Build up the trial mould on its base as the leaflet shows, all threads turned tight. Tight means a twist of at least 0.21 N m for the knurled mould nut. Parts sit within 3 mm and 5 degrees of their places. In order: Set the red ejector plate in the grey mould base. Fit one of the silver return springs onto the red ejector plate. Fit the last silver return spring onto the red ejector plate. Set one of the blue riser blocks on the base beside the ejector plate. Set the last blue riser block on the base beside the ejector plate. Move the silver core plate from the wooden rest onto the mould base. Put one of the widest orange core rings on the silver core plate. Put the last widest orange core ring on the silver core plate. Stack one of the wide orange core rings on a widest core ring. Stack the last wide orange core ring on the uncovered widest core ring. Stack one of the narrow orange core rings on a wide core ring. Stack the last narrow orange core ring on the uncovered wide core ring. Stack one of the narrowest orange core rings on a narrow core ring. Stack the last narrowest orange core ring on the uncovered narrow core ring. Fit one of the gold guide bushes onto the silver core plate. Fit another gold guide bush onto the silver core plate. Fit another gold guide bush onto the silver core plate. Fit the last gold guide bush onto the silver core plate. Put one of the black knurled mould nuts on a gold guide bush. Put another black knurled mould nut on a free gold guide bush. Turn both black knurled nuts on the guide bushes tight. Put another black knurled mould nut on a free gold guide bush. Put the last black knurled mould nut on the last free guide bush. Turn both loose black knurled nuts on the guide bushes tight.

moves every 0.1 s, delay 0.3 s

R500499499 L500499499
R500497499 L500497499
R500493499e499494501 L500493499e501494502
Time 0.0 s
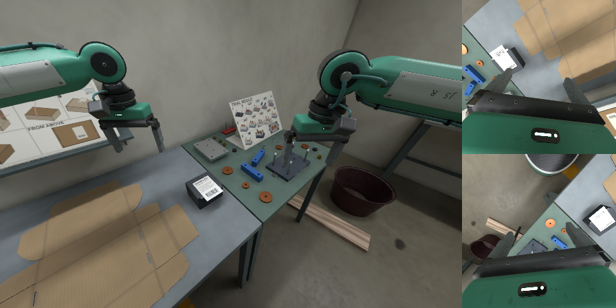C536 R551564329500600500400500499110e635524292 L437562341501600500400501499110e363520285

R500487499e500487501 L500486499e501487502
R500480498e500481501 L501480498e501481502
R500476498e499479501 L500476498e501478501
R500473499e499478501 L500473499e502477501
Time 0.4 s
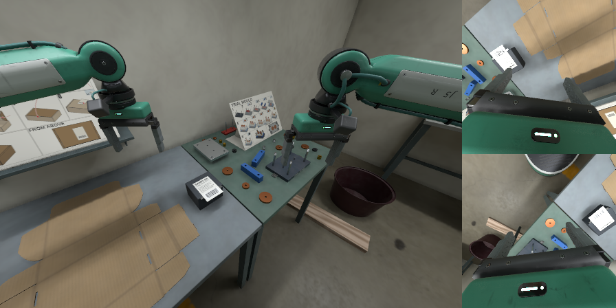C536 R551564329500600500400500498110e635524292 L437561341501600500400501499110e363520285

R500476499e499479501 L500476499e502479502
R500478499e499480501 L501479499e501480502
R500479499e499481501 L500479499e501480502
R500480499e500481501 L500480499e501481502
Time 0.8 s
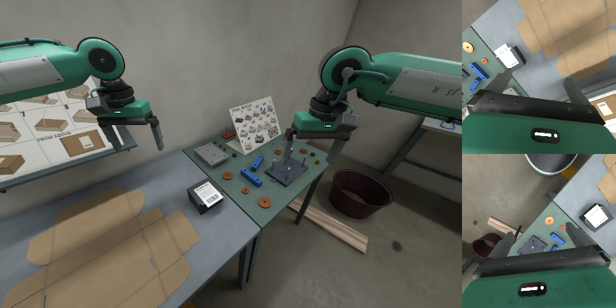C536 R551563329500600500400500498110e635523292 L437560341501600500400501499110e363520285

R501480499e500481501 L500480498e501481502
R501480499e500481501 L500479498e501480502
R500479499e499480502 L500479499e501479502
R500478498e499479502 L500478499e501479502
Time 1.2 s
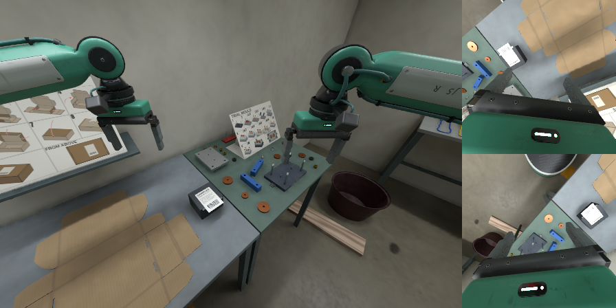C536 R551563329500600500400500498110e635523292 L437560341501600500400501499110e363520284

R500477498e499479501 L500477499e501478502
R500478499e499479501 L500477499e501479501
R500479499e499480501 L501479499e501480502
R500481499e499481501 L501481498e501481502
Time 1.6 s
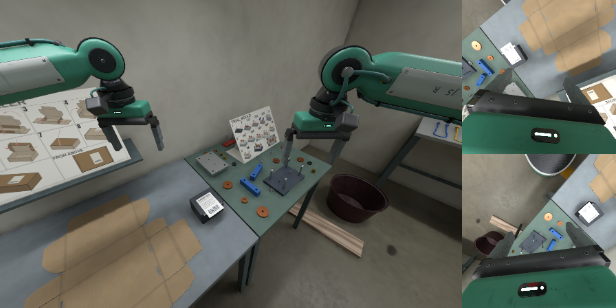C536 R551563328500600500400500498110e635523292 L437560341501600500400501499110e363520284

R500486499e500483502 L500486498e500482502
R500492499e500489502 L500492499e500488502
L500497499
hold
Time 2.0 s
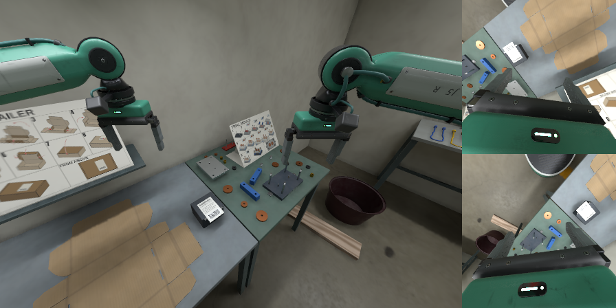C536 R551564329500600500400500498110e635523292 L437561341501600500400501499110e363520284

hold
hold
hold
B501498500
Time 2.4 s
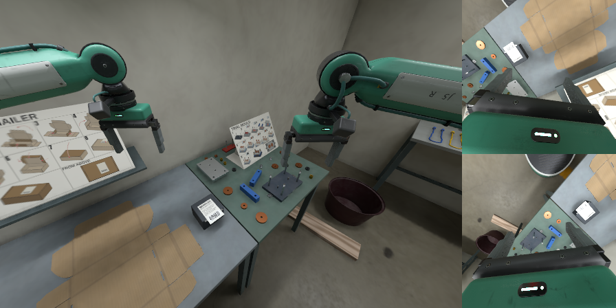C536 R551565329500600500400500499110e635524292 L437562341501600500400501499110e363520284

B505492499
R501499499 B511484498
B517476498
B522468497
B526461496
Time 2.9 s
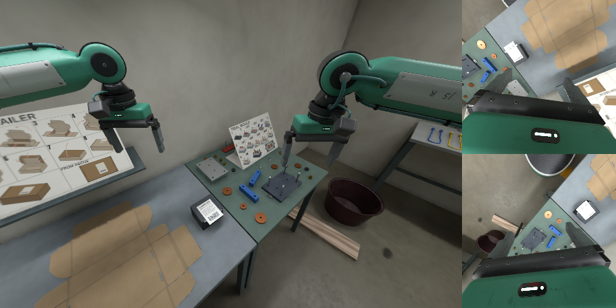C535 R551564329500600500400500498110e637524293 L437562341501600500400501499110e365520286

B530455495
B534450495
B536447495
B537445495
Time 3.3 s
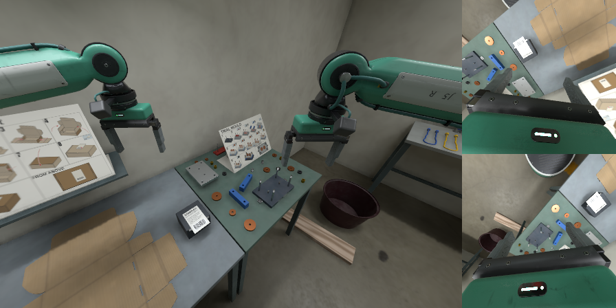C536 R551565329500600500400500499110e636524292 L437562341501600500400501499110e364520285

B538444494
B538444494
B536446494
B534449495
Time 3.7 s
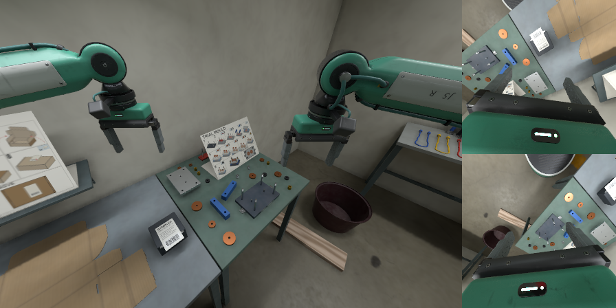C536 R551565329500600500400500498110e635524292 L437562341501600500400501499110e363520284

B532453495
B528458496
B524465496
B519473497
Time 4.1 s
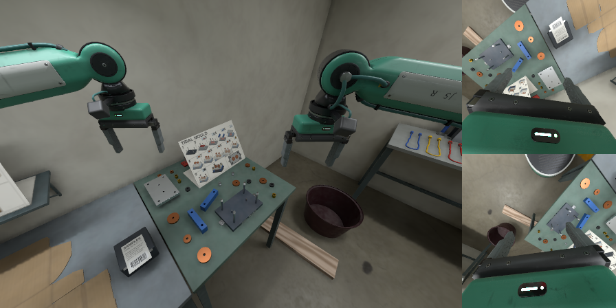C536 R551565328499600500400499498110e635524291 L437562341500600500400500499110e362520284

B513481498
B507489499
B504495500
B506496499
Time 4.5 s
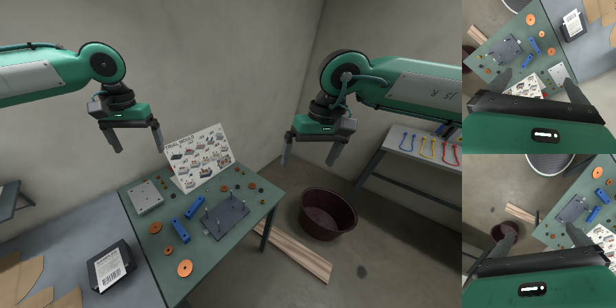C536 R550565328499600500400499498110e634524291 L436562340500600499400500499110e362520283

B513492499
B522487498
B530482497
B537478496
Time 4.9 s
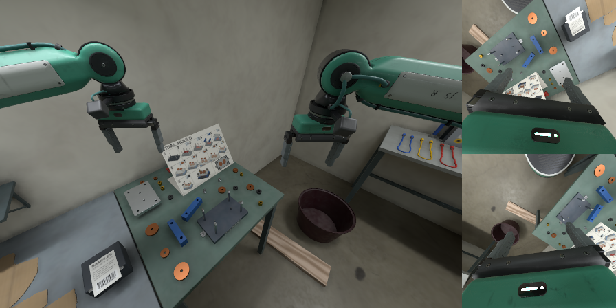C535 R551564329500600501400500498110e636524294 L437561341501600500400501499110e364520286

B543474496
B548472496
B552469496
B555467495
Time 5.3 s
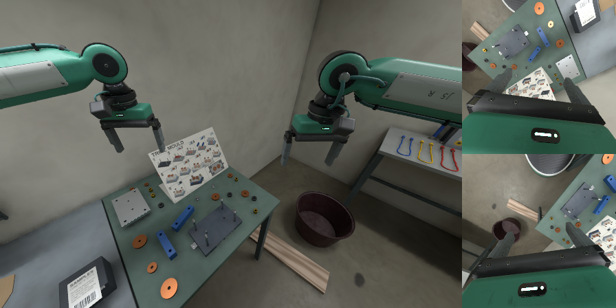C536 R551565329500600500400500499110e635524292 L437562341501600500400501499110e363520285

B556466495
B557466495
B556467495
B554468495
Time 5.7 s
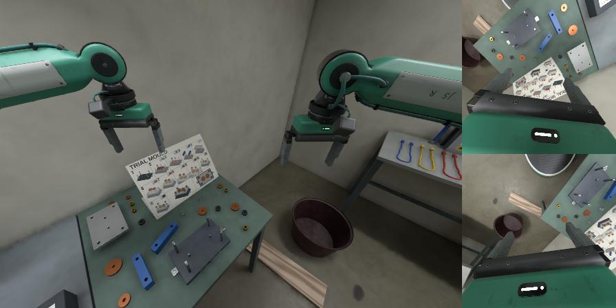C536 R551565329500600500400500499110e635524292 L437562341501600500400501499110e363520285

B551470495
B547472496
B542475496
B535479497
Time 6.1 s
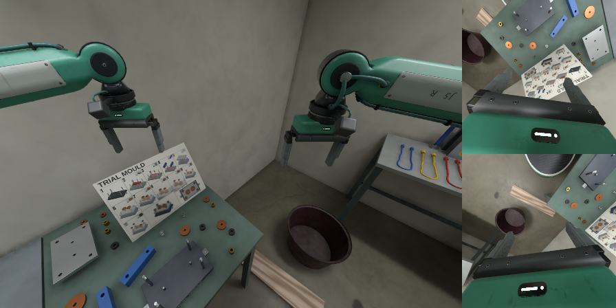C536 R551565328500600500400500498110e635524291 L437562341501600500400501499110e363520284

B528483497
B520488498
B513492499
hold
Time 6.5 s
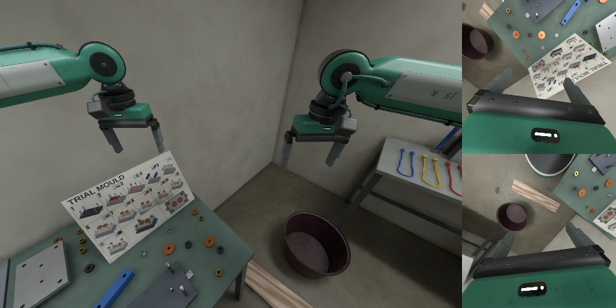C536 R551565328499600500400499498110e635524291 L437562340500600499400500499110e362520283

hold
hold
hold
hold
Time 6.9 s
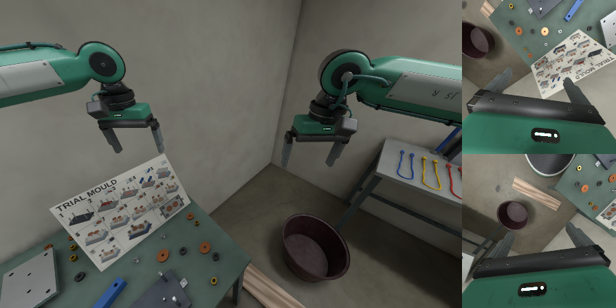C536 R551565328500600500400500498110e635524291 L437562340500600500400500499110e363520284

hold
hold
hold
L499499498
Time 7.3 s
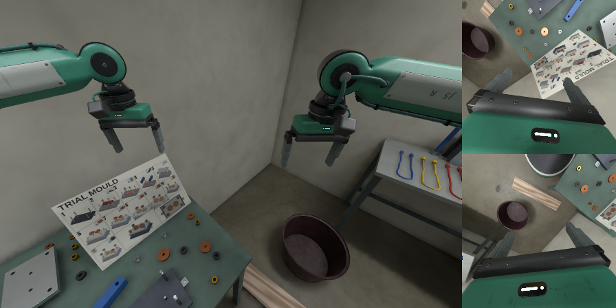C536 R551565329500600500400500499110e635524292 L437562341501600500400501499110e363520284

L494502500500498500500
L486506502500494500500
L472513505500489500500
L459518508500484500476
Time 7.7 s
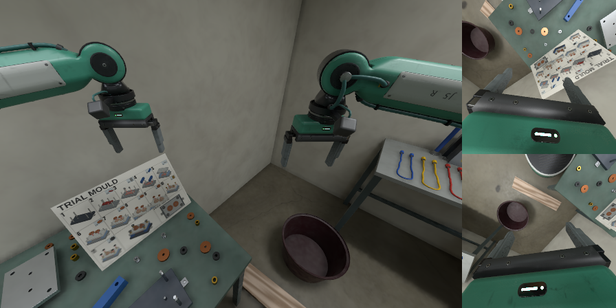C536 R551565329500600500400500498110e635524292 L436562341501600500400501498110e363521284

L449522510500480500500e481518481
L444524511500478500500e482518480
L443525511501478500500e483520481
L443526511501478501500e486520484
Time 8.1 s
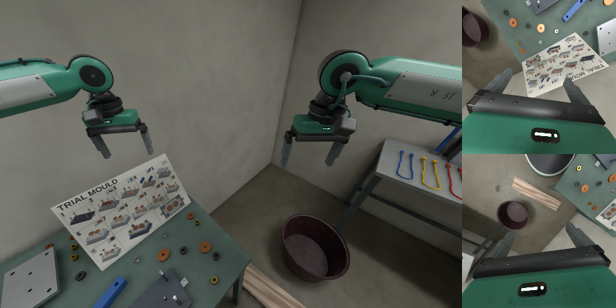C536 R551565329500600500400500499110e635524292 L420570345501600499403501476090e356527278

L443525511500477501500e489517486
L444526512500477501500e491516489
L444525512501478501500e493514491
R501500499 L443525512501478501500e495512494
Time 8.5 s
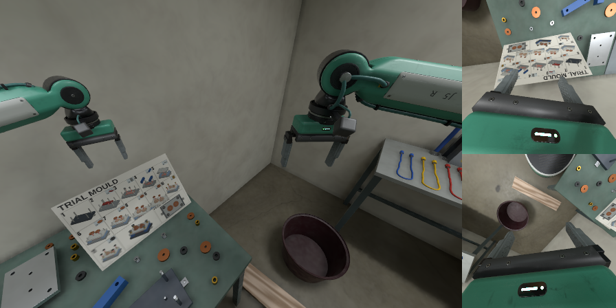C536 R551565329500600500400500499110e635524292 L395581351501600500417501445086e349536269

L443525511500477501500e497510498
L445526511500478501500e499509502
L448532511501480501500e500509505
L455537510501482501500
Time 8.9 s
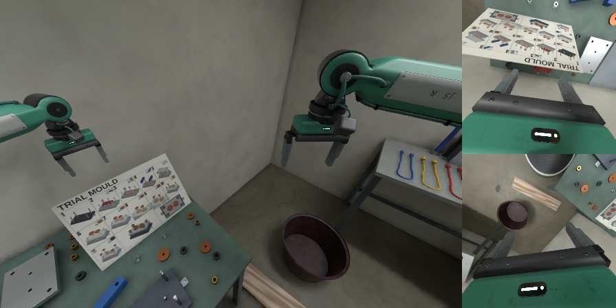C536 R551565329500600500400500498110e636524292 L370593356501600500440500420086e346542266

L469543507501487500500
L482546503500492500500
L493536501
L500522500
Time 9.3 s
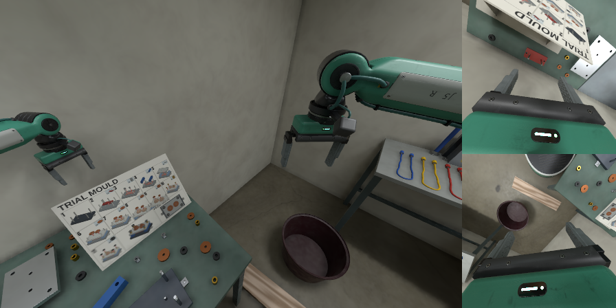C536 R551565329500600500400500498110e636524292 L350610361501600500463500407086e346547267

L502509500
hold
hold
hold
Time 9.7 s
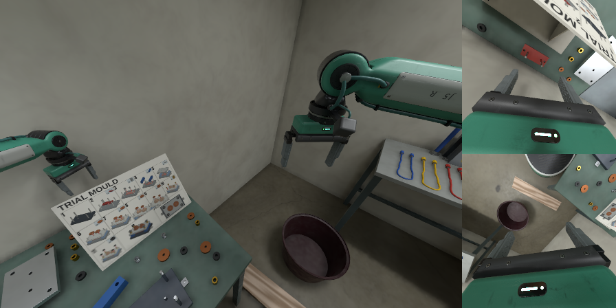C536 R551565329500600500400500498110e636524292 L348621361500600500466500406086e346550269

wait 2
L502498498
L503497498
L502497498
hold
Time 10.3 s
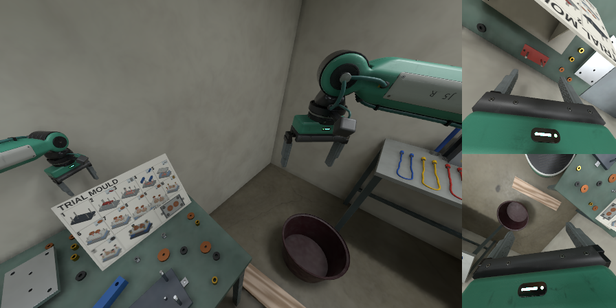C536 R551565329500600500400500499110e636524292 L348621361500600500466500406086e346550269

hold
L504504500500499500500
L507511501501497500500e503499508
L507520502501494500500
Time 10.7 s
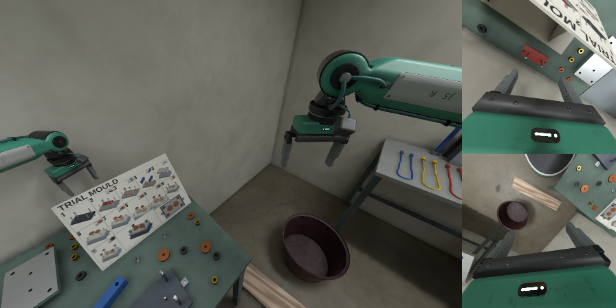C536 R551565329500600500400500498110e636524292 L348621361500600500466500406086e346550269

L504526502500490500500
L500530502500487501500
L497530504500487501500
L496530504500489500500
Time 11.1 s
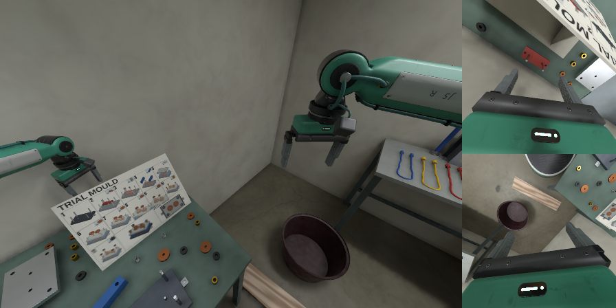C536 R551565329500600500400500498110e635524292 L350629362501600500475500403086e347551271

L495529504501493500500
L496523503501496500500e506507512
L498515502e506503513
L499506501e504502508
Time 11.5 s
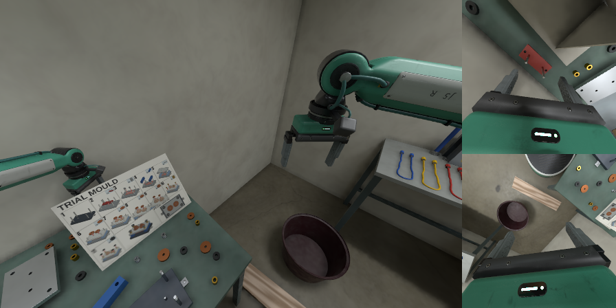C536 R551565329500600500400500498110e636524292 L348643364500600500490500400086e349555276

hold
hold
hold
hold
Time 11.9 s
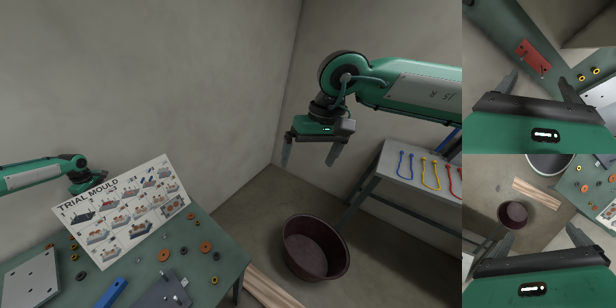C536 R551565329500600500400500498110e636524292 L347648365500600500492500400086e350556278

L503492498
L504484497
L506474494
L507467492
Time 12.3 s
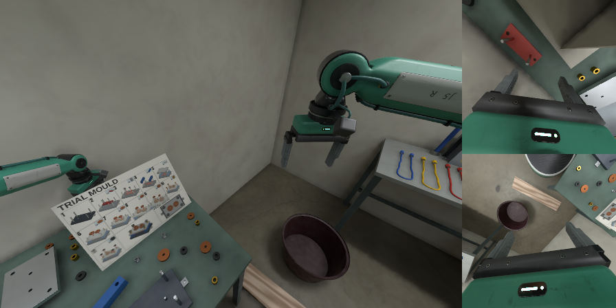C536 R551565329500600500400500499110e636524292 L348647365500600500492500400086e350556278

L507463493
L506463494
L505465496e499489496
L502470494
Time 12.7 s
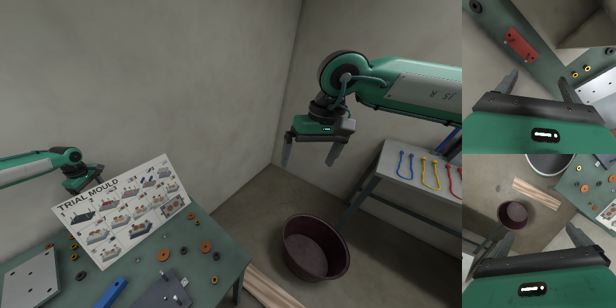C536 R551565329500600500400500498110e636524292 L350634363500600501492501400086e347552272

L494482482
L486494466
L480502454
L478507447
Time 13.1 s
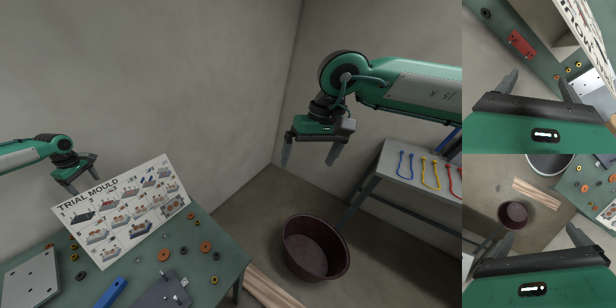C536 R551565329500600500400500499110e635524292 L350622359500600500492500400086e345549266

L477509445
L477509445
L477508445
L478508445
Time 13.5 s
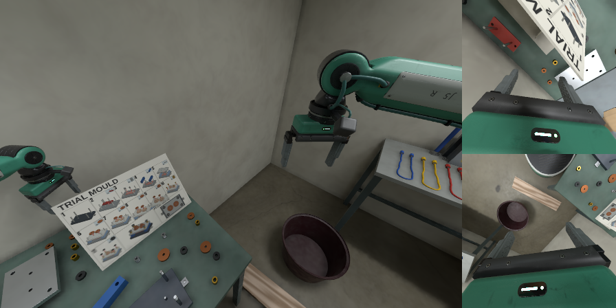C536 R551565329500600500400500498110e636524292 L340625338500600501492501400086e339557245

L479508449e504524455
L482507456e505522463
L488504469
L492502480
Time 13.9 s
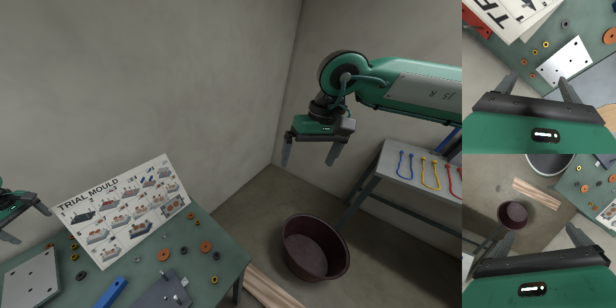C536 R551565329500600500400500498110e636524292 L329629315500600501492501400086e339567222

L497500491
hold
hold
hold
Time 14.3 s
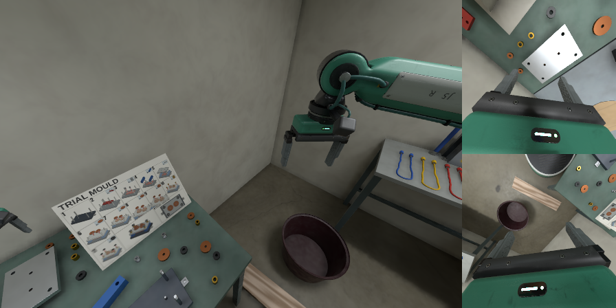C536 R551565329500600500400500499110e636524292 L325631306500600501492501400086e341571213

R501498498 L501497499
R501493499e499494501 L501492499e500494502
R501487499e499487501 L501486499e500487502
R501481499e499482501 L501481499e499480502
R502477498e499480501 L501476499e499480502
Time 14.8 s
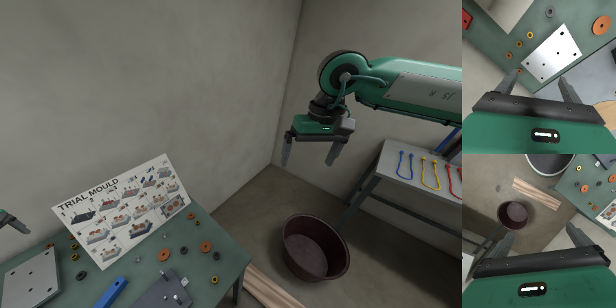C536 R551564329500600500400500498110e636523292 L325630306500600500492500400086e341571213

R502474498e499478501 L501472499e500479502
R501474499e499477501 L501473499e499477502
R501479499e499479501 L501478499e499477502
R501481499e499481501 L501480499e499479502
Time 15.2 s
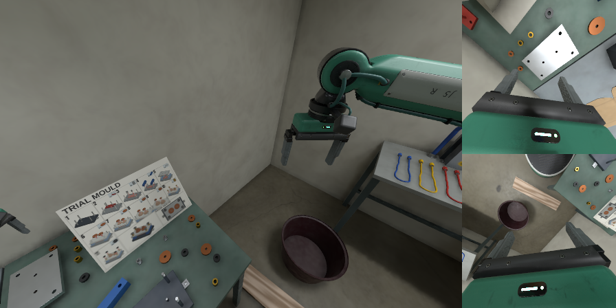C536 R551563329500600500400500498110e635522292 L325629306500600500492500400086e341570213

R501481499e499482501 L501481499e500481502
R501481499e499482501 L501481499e500481502
R502482499e500482501 L501481499e500481502
R502480499e500481501 L501479499e500479502
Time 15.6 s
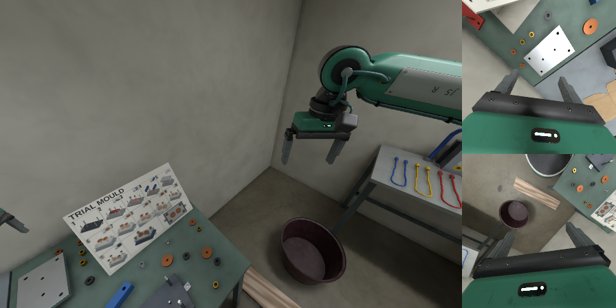C536 R551563329500600500400500498110e635522292 L325628306500600500492500400086e341570213

R501479498e499480501 L501478499e500478502
R501480498e499480501 L502479499e499479502
R501481499e499481501 L502480499e500480502
R501481499e499482501 L501481499e500480502
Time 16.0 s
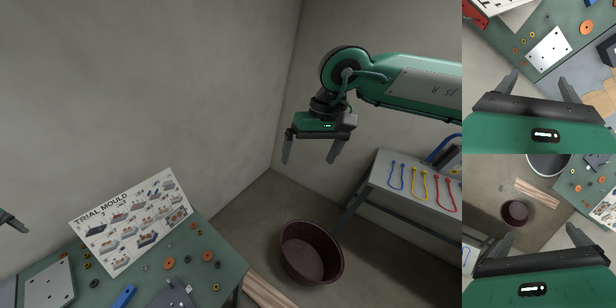C536 R551563329500600500400500498110e635522292 L325629306500600500492500400086e341570213

R502482499e500483501 L501481499e500481502
R502483498e500482501 L501482499e500481502
R501486498e500482501 L501485499e500480502
R501492498e500489501 L501491498e499486502
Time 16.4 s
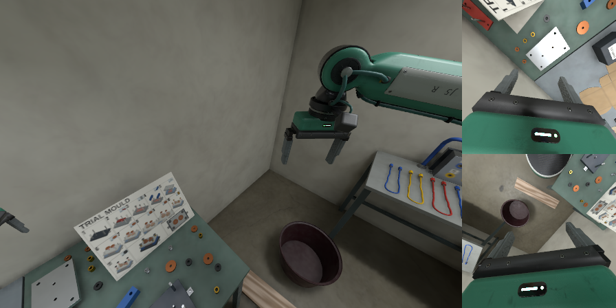C536 R551563329500600500400500498110e635522292 L325629306500600500492500400086e341570213

L501496498
R502499499
hold
hold
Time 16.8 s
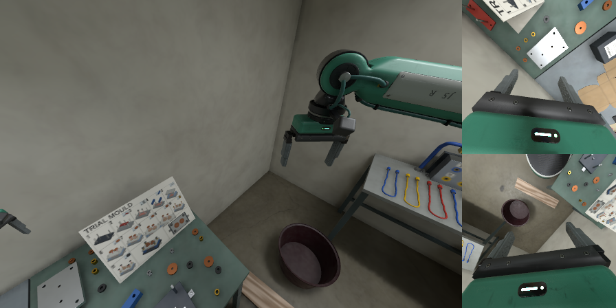C536 R551565329500600500400500498110e636524292 L325631306500600500492500400086e341571213

hold
B500500497
B501500489
B503499478
B504499466
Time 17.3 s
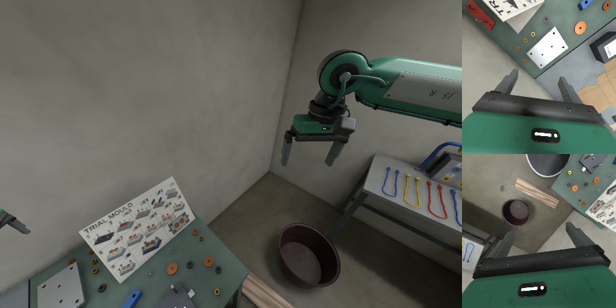C536 R551565329500600500400500498110e636524292 L325630306500600500492500400086e341571213

B505499456
B506498446
B507497438
B507497431
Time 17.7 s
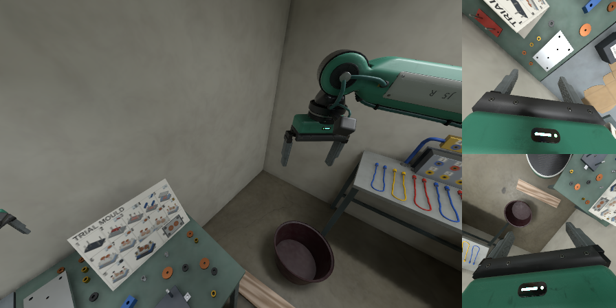C536 R551564329500600500400500498110e638524290 L325630306500600501492501400086e341571217

B507498426
B508498423
B508497422
L501499499 B508497423
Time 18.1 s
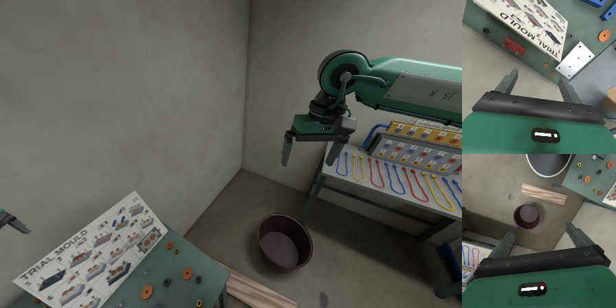C536 R551565329500600500400500499110e638524288 L325630306500600500492500400086e341571218

B508497425
B508498430
B507498436
B506498444
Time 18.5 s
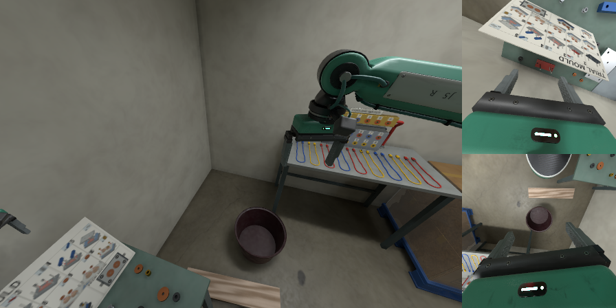C536 R551564329500600500400500498110e638524288 L325630306500600500492500400086e341571218

B505498453
B504499463
B503499474
B501499486
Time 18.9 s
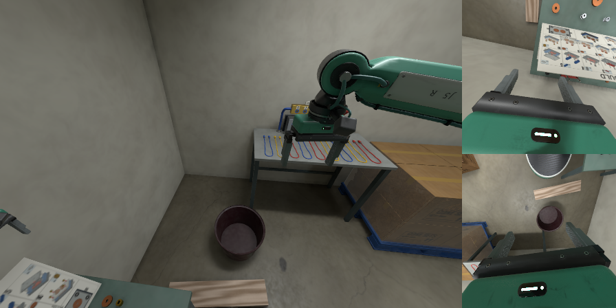C536 R551564329500600500400500498110e637524290 L325630305500600500492500400086e341571215

hold
hold
hold
hold
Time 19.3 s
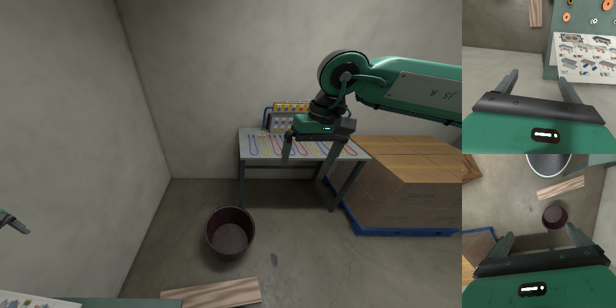C536 R551565329500600500400500498110e635524292 L325630305500600500492500400086e341571212

hold
hold
hold
hold
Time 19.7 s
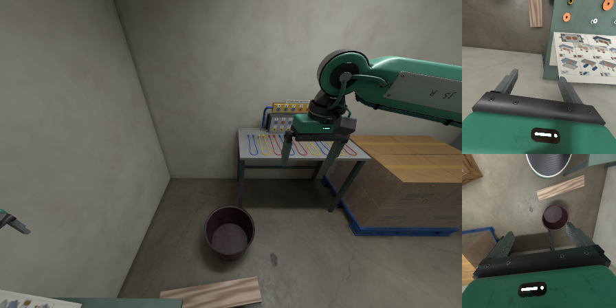C536 R551564329500600500400500498110e636524292 L325630306500600500492500400086e341571213

hold
L499500493500499500500
L496501485500498500500
L491502471500495500500
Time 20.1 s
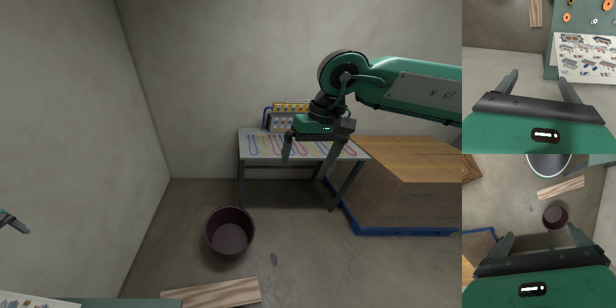C536 R551564329500600500400500499110e636524292 L325630306500600500492500400086e341571213

L486504459500493500500e510513469
L482505450500492500500e514517463
L480506445500492500500e517515460
L479506443500491500500e519512460
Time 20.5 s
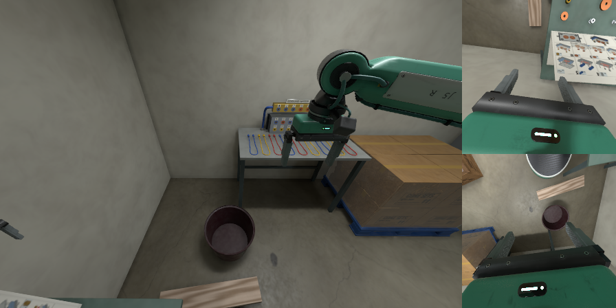C536 R551565329500600500400500498110e636524292 L322632297500600500497500400086e344575203

L479507443500491500500e519509464
L479507444500491501500e519508468
L479506444500491501500e520507469
L480507443499490500500e519505473
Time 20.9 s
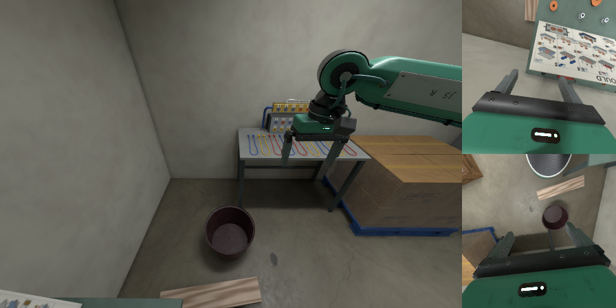C535 R551564329500600500400500498110e636524292 L313635274500600501510501400086e352580186

L480507443499490500500e518504476
L479507444500491500500e517504479
L479508444500491500500e515503482
L481516447500492500500e514504485
